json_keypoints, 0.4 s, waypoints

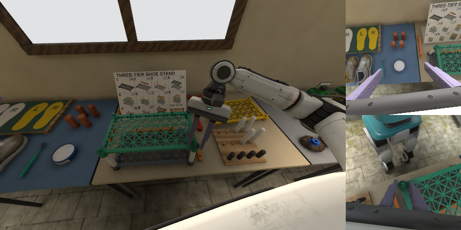R 337 -163 191, -31 29 -91, 61 79 4, 36. L 472 408 408, 42 -6 -90, -10 -99 1, 128. Base. Head -15 47. Camera 147 -21 584, 66 -18 -73, -26 -97 0
{"right": {"points": [374.3, -196.9, 300.0, 320.2, -184.5, 190.1, 354.3, -140.7, 192.2]}, "left": {"points": [420.7, 414.9, 516.8, 463.9, 334.4, 409.4, 479.4, 481.6, 407.3]}, "base": [0.0, 0.0, 0.000], "head": [-0.260, 0.820]}

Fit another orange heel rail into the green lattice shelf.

{"left": {"points": [401.3, 499.8, 444.7, 450.9, 418.3, 340.9, 444.7, 565.6, 327.9]}}
